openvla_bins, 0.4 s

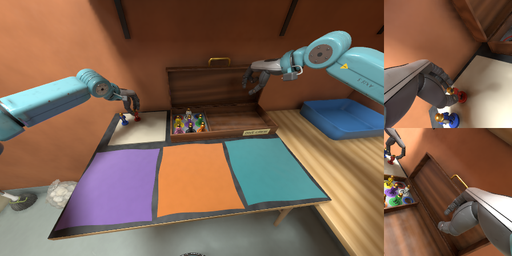R 218 -154 499, -16 53 83, -52 -76 38, 11, tips 15 28 124, 16 65 125, 7 44 74. L -276 -86 614, 1 67 74, -13 74 -66, 26, tips 15 -26 124, 21 -67 125, 4 -68 125. Base. Head -3 43. Camera 426, 0 -73 -68

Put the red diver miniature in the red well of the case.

128 128 128 128 128 128 29 128 128 128 128 128 128 128 128 128 128 128 128 128 128 128 42 128 124 128 128 132 128 128 134 128 128 128 128 128 128
